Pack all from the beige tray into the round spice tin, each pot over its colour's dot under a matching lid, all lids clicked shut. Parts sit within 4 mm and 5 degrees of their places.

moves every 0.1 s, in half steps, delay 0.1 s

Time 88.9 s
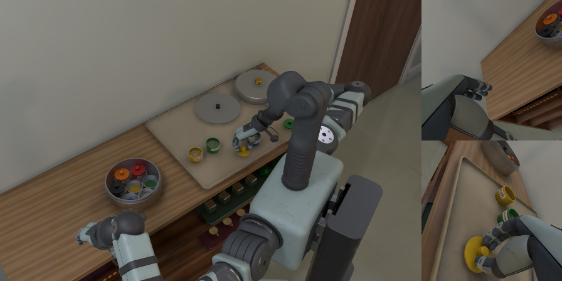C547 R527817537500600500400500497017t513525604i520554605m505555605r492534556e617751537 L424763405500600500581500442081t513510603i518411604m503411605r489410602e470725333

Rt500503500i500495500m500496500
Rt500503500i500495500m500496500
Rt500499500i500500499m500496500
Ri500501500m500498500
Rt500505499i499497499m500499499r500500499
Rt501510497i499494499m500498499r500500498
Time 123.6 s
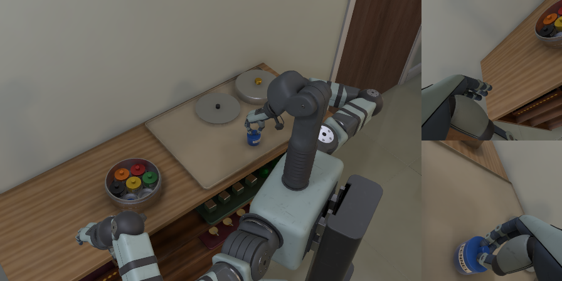C547 R537808551500600500404500528007t513529604i520548606m505548605r492535547e626753529 L424763405500600500581500442081t513510603i518411604m503411605r489410602e470725333

R489420487500492500500
R470416478500488500500
R443442463500484500500
R420474448500480500500
R409492441500480500500
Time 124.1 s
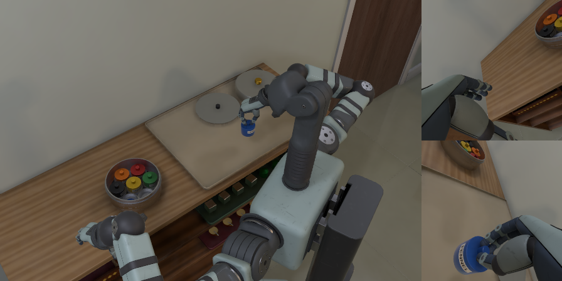C547 R528791545500600500402500518007t513529604i520548606m505548605r492535547e619749536 L424763405500600500581500442081t513510603i518411604m503411605r489410602e470725333

R407498440500482500500t501511497i499494498r500501499
R410498439500484500500
R410498439500486500500e394470538
R410500439500488502500
R410500439500490502500
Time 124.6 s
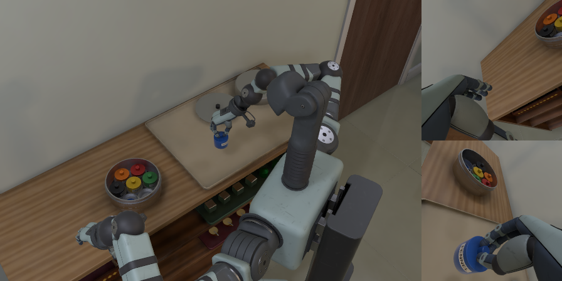C547 R503791529501600500400501503007t513529604i520548606m505548605r492536546e594739548 L424763405500600500581500442081t513510603i518411604m503411605r489410602e470725333

R409498441500494500500
R408498438500496500500
R408498438
R411498441500498502500e388490479
R411498441500496502500e394498472
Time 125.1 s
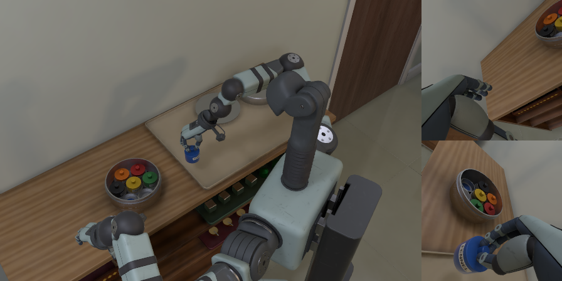C547 R478791513501600500400501498007t513529604i520548606m505548605r492536546e562732549 L424763405500600500581500442081t513510603i518411604m503411605r489410602e470725333

R411498441500494502500
R409498441501494502500
R410498439
R412498439500496500500
R411498441e413504434
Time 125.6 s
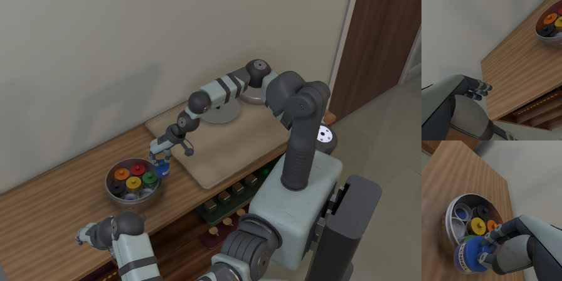C547 R450791496501600500400501493007t513529604i520548606m505548605r492536546e530729535 L424763405500600500581500442081t513510603i518411604m503411605r489410602e470726333

R409498443e419506427
R413498444e426508422
R429498452500498502500
R447498464
R473498483
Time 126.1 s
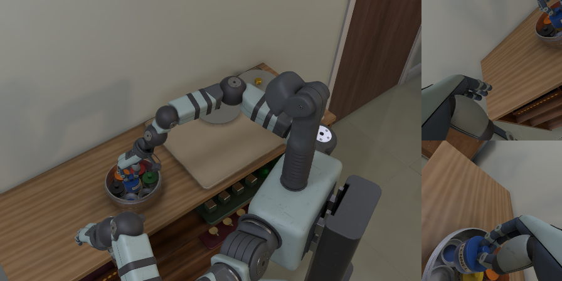C547 R430791483501600500400501492007t513529604i520548606m505548605r492536546e514731519 L424763405500600500581500442081t513510603i518411604m503411605r489410602e470725333

hold
hold
hold
hold
R502498499
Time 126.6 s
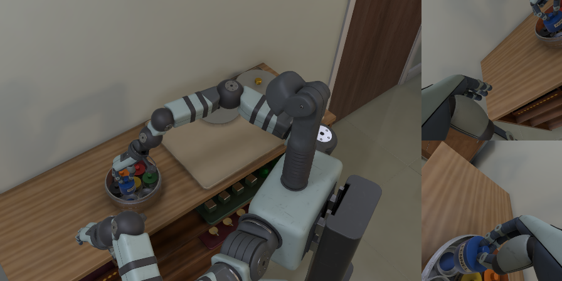C547 R428791482500600500400500492007t513529604i520548606m505548605r492536546e511731515 L424763405500600500581500442081t513510603i518411604m503411605r489410602e470725333

R502512499
R502538499
R502558499
R502562500
R502552500
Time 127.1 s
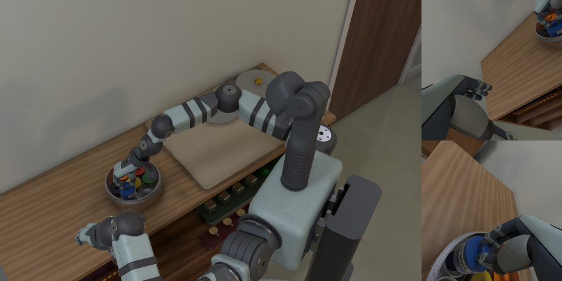C547 R427800481500600500400500492007t513529604i520548606m505548605r492536546e511734515 L424763405500600500581500442081t513510603i518411604m503411605r489410602e470725333

R504536501
R504524501
R504520501
R504518501
hold
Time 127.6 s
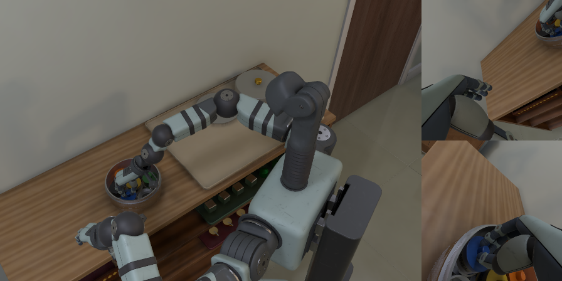C547 R427809481500600500400500492007t513529604i520548606m505548605r492536546e510740515 L424763405500600500581500442081t513510603i518411604m503411605r489410602e470725333

R502500500
hold
hold
hold
Rt500505499i499497499m500497499
Rt500499500i500499500m500499500
